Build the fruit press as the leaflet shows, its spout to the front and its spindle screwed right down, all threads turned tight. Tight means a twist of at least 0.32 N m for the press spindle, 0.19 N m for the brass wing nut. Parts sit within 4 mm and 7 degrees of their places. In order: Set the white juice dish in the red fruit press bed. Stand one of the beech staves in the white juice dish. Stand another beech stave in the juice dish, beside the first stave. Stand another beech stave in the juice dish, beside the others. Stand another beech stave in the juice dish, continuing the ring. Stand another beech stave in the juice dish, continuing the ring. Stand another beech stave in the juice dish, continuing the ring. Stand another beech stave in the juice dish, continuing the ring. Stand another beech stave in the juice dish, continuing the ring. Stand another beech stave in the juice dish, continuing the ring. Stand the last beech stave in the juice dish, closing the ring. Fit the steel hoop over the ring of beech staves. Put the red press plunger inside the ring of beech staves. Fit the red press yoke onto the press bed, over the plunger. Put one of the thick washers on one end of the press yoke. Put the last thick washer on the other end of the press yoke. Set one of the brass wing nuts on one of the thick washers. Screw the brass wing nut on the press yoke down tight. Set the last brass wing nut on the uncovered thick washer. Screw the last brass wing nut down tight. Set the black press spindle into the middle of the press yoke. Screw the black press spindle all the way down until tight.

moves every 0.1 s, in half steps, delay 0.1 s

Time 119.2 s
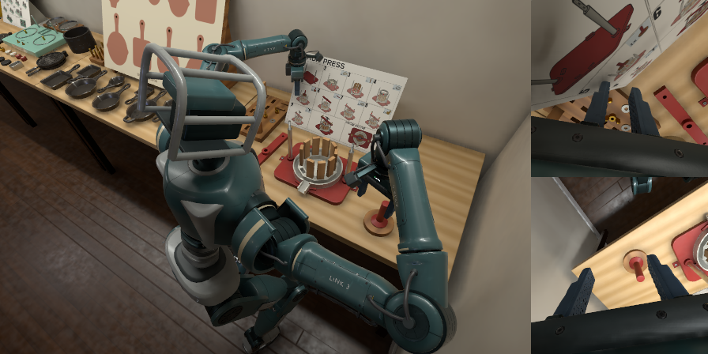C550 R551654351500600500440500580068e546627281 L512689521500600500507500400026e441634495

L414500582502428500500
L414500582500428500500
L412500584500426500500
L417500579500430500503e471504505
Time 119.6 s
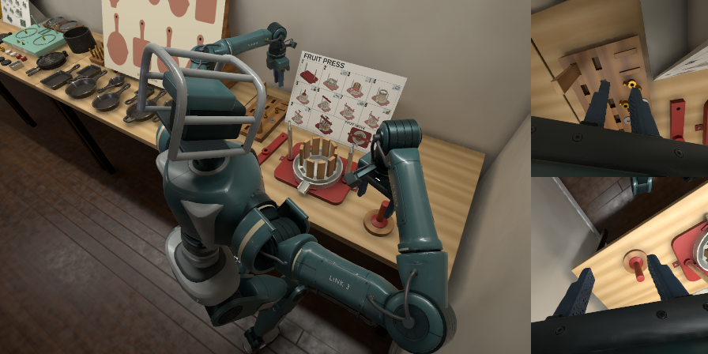C550 R550654351500600500440500580068e546627281 L494689539500600500557500418026e431636497

L424500572502438500500e479500502
L444506553502454500500
L468520529500474500500
L487524514500488500500
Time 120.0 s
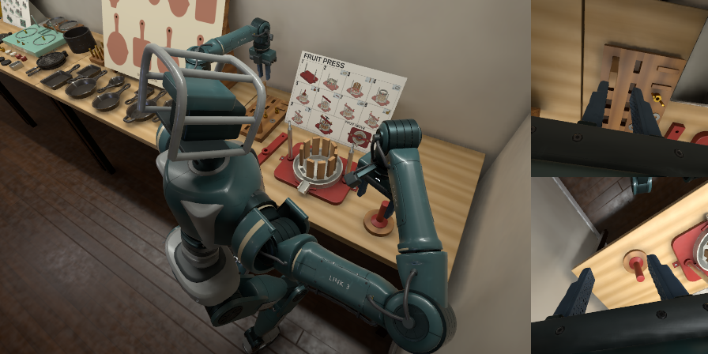C550 R550654351500600500440500580068e546628281 L482691550500600500582499442029e428637498

hold
L500502500
hold
hold
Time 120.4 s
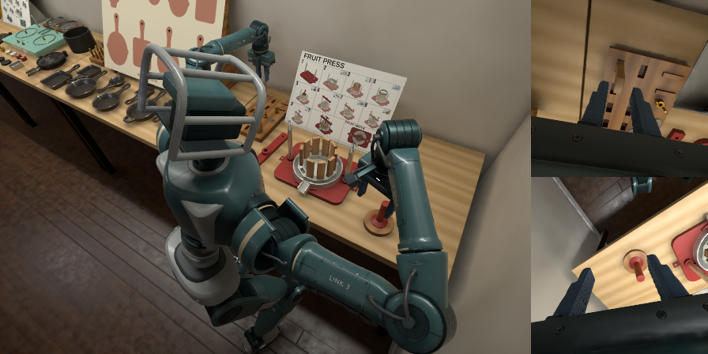C550 R550654351500600500440500580068e546627281 L481692551500600500583500444029e428637498

L502518500
L502536500
L500544500
L500538498500500502471
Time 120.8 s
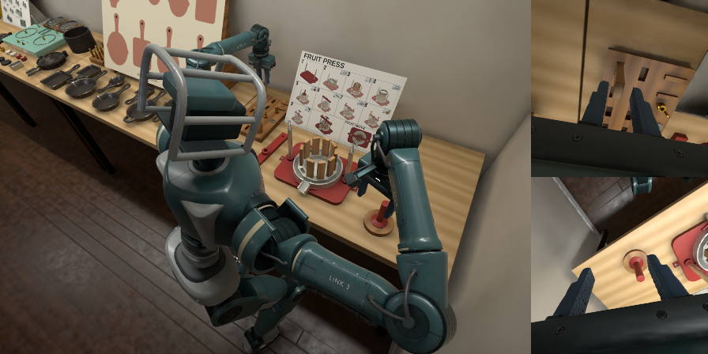C550 R551654351500600500440500580068e546627281 L481698551500600500583500444029e428640498

L500524498
L500508500502500500500
hold
hold
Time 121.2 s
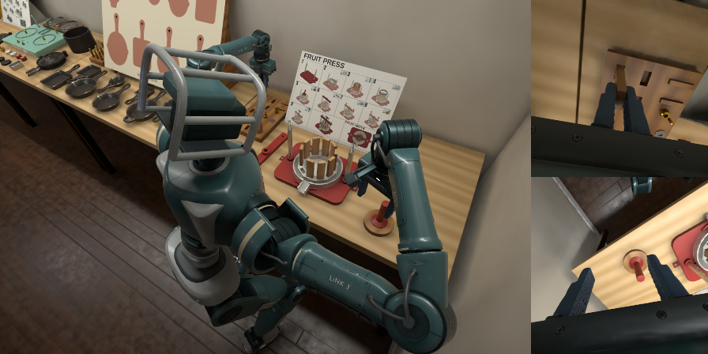C550 R550654351500600500440500580068e546627281 L481701551500600501583501444011e427641499

hold
L500496500
L500478500
L503456496500498500500
L512434480500494500500
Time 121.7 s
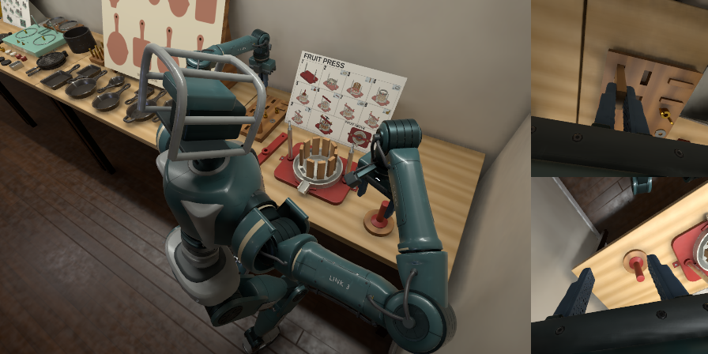C550 R550654351500600500440500580068e546627281 L481697551500600501583501444011e427639498

L521422461500490500500
L530410448500488500500
L533404441498486500500
L536400437498484500500e511450484
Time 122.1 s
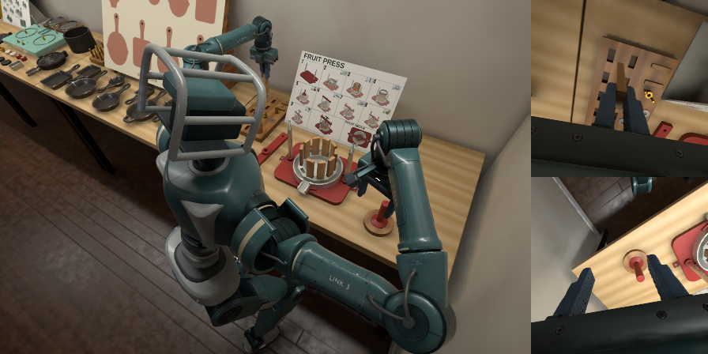C550 R550654351500600500440500580068e546627281 L486681542500600501587500450011e427631496

L536402435500484500500
L539402432500484500500
L539408428500482500500
L539426416500480500500
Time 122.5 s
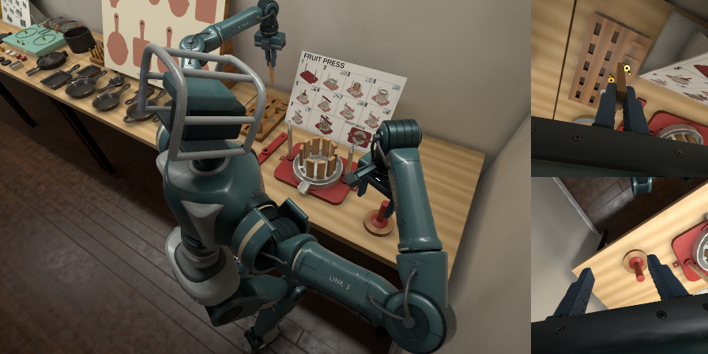C550 R550654351500600500440500580068e546627281 L494660528500600500592500461011e430621492

L542446402500478500500
L544468392498474500500
L543484386498472500500e513470482
L539496381498472500500
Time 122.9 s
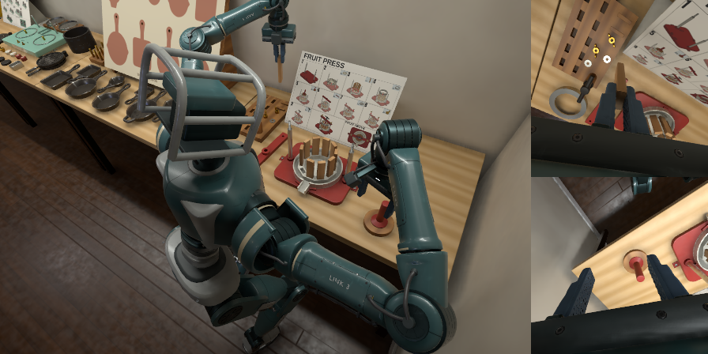C550 R550654351500600500440500580068e546627281 L503650507500600500597500477011e433615489

L534500380500474500500
L527502381500474498500
L522500378498472498500
L517500379498472500500e519468473
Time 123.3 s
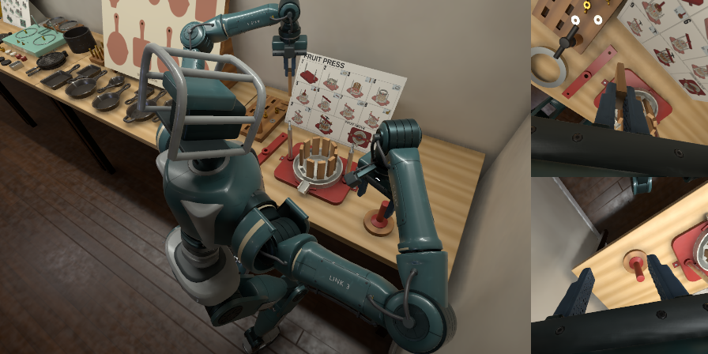C550 R551654351500600500440500580068e546627281 L509650482500600501600500497011e436610485

L516500377498474500500e524464468
L516500377498474500500e527464462
L516500379498472498500
L515508381500472498500
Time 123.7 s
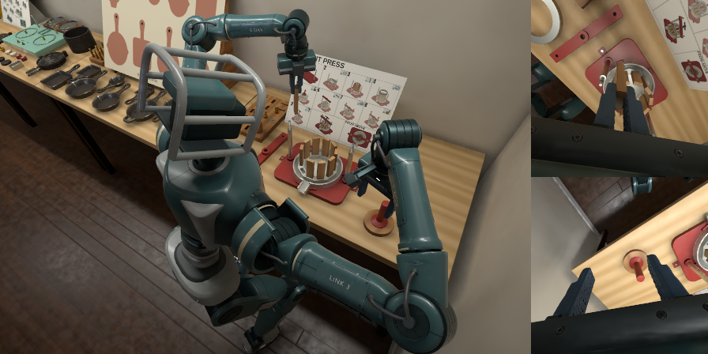C550 R550654351500600500440500580068e546627281 L512650456499600500599501516011e442602477

L514520387500476500500
L511540406498480500500
L507556436498486500500
L505572462498492500500
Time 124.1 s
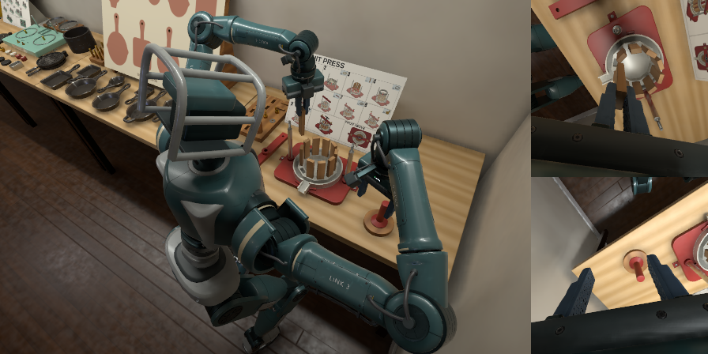C550 R551654351500600500440500580068e546627281 L515656434499600501595500532011e450598470

L504578480498496500500
L501582492
L500582498
L500580502
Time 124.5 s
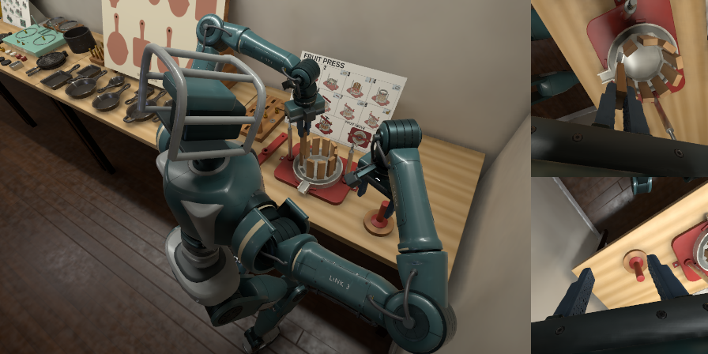C550 R551654351500600500440500580068e546627281 L515672430499600500594501535011e455602471

L500578502
L500566500
L500550500e516508499
L500528500
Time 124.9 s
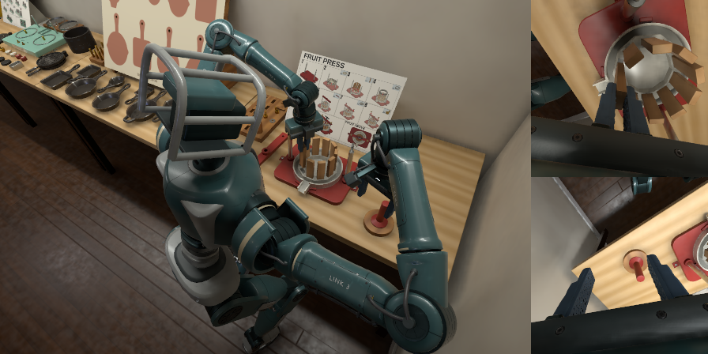C550 R551654351500600500440500580068e546627281 L515688430499600500594501535011e459606472

hold
hold
hold
hold
L500502500500500498500
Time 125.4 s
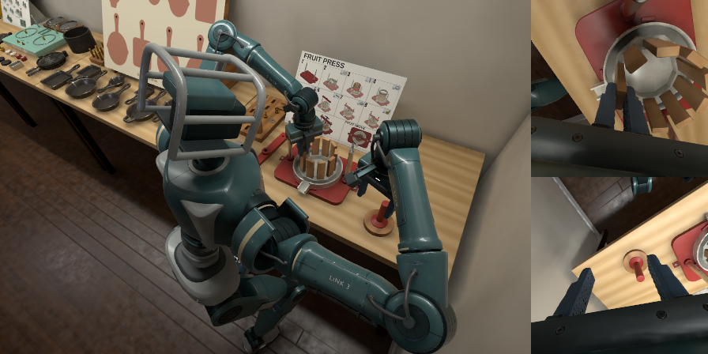C550 R550654351500600500440500580068e546627281 L515690430499600500594501535011e460606472

L500504500
L500508500500500498500
L500514500
L500520500
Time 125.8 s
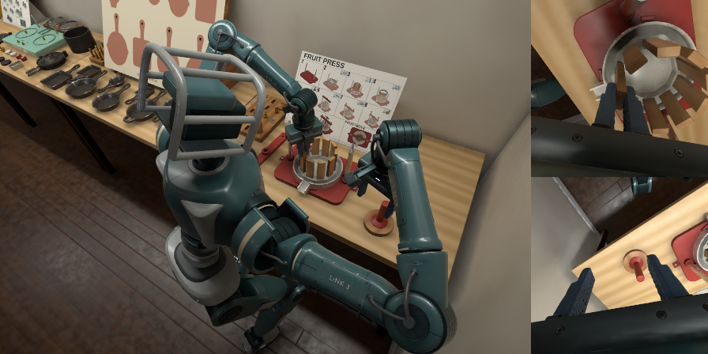C550 R550654351500600500440500580068e546627281 L515692430501600500594499535011e460606472

L500522500
L500522500
L500520500
L500512500
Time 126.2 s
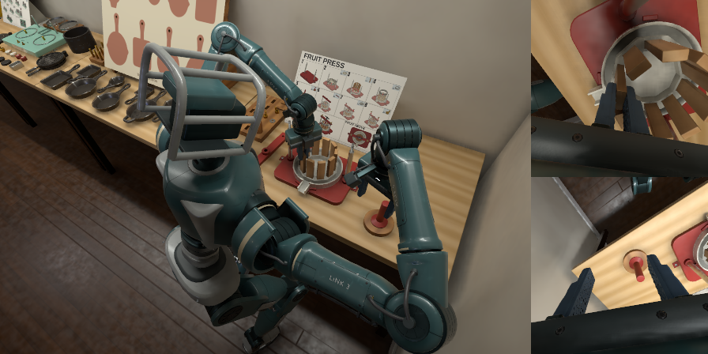C550 R551654351500600500440500580068e546627281 L515696430501600500594500535011e462608472

hold
hold
L500502500500500500515
hold
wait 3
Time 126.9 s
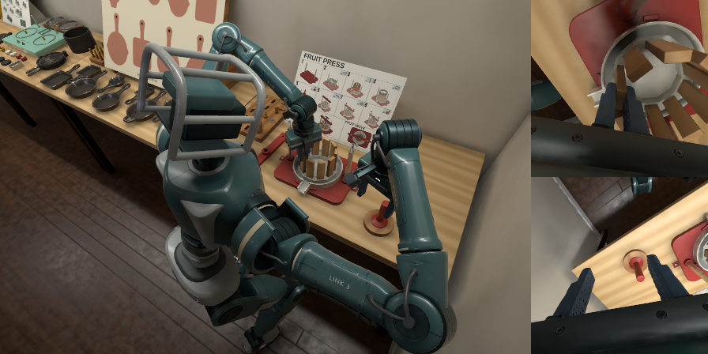C550 R550654351500600500440500580068e546627281 L515696430501600500594499535011e462608472

hold
hold
hold
L500490500
L500476500
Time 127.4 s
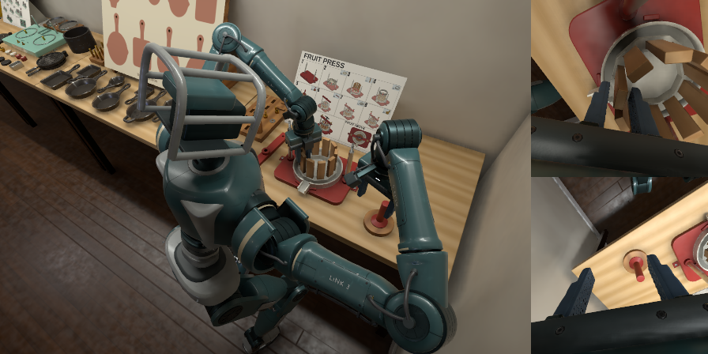C550 R550654351500600500440500580068e546627281 L515697430500600500594500535026e462608472

L500456500
L500440500
L502430502
L502428502
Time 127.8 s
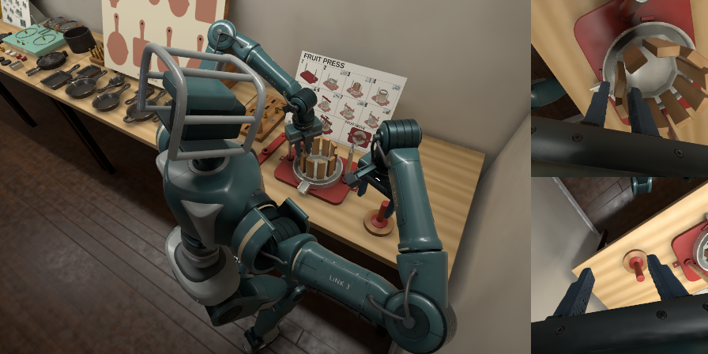C550 R551654351500600500440500580068e546627281 L515686430501600500594499535026e457604472

L500438500
L500454500
L500472500
hold
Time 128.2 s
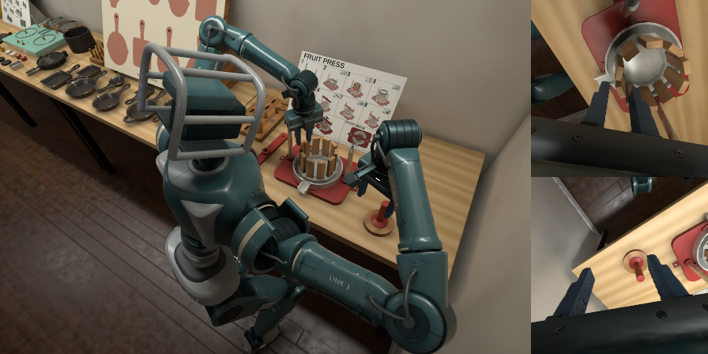C550 R550654351500600500440500580068e546627281 L515675431501600500594499535026e454601471

L500498500
hold
hold
R500496500 L500496500
R500482500e496480499 L500484500e500482498
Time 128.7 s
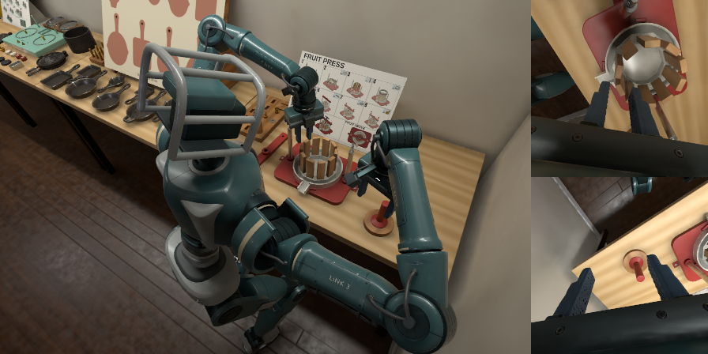C550 R550654351500600500440500580068e546627281 L515674431501600500594499535026e454601471

R500466500e496462499 L500466500e500464498
R500452500e500452500 L500452500e500454498
R500448500e500452502 L500448500e498454500
R500452500e500454502 L500450500e498456500
